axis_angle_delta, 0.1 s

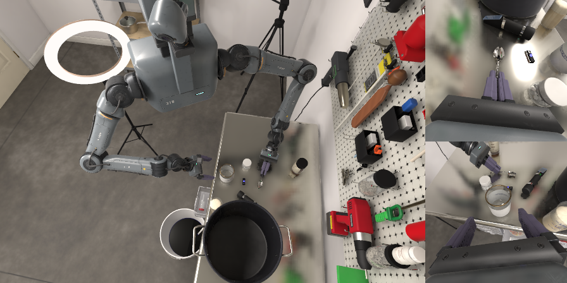R 302 21 120, 16 75 -64, 98 -21 0, 94. L 391 306 19, 58 -52 -63, -67 -74 -1, 6. Base. Camera 746 -121 1251, -46 16 -87, 36 93 -1

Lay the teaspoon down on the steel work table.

right position: 0.0 0.0 0.0
left position: 0.0 0.0 0.0; gripper: 3.5
base: 0.0 0.0 0.0
